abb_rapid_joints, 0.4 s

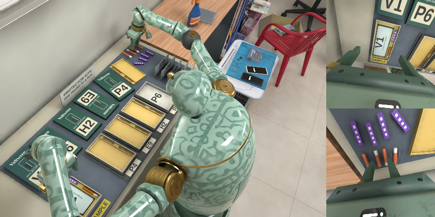R joints 120 43 -100 50 -116 106 -25, 695 -427 877, 11 0 -99, 2 100 0, 36. L joints 165 78 -120 114 164 -140 91, 432 401 978, -1 1 -100, 0 -100 -1, 110. Torso joints 144. Base. Camera 31 617 1898, 24 -58 -78, -86 -50 11
T_ROB_R: MoveAbsJ [120.3,42.6,-99.9,49.7,-116.3,105.5,-25.4], vmax, fine, tool0;
T_ROB_R: g_MoveTo 35.6;
T_ROB_L: MoveAbsJ [164.9,77.6,-119.8,114.2,164.4,-139.7,90.6], vmax, fine, tool0;
T_ROB_L: g_MoveTo 110.0;
Set_torso [143.7];
Set_base [0.0,0.0,0.0];

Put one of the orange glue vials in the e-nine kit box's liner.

T_ROB_R: MoveAbsJ [119.0,40.5,-99.7,42.8,-115.8,103.9,-28.9], vmax, fine, tool0;
Set_base [0.2,0.2,0.0];
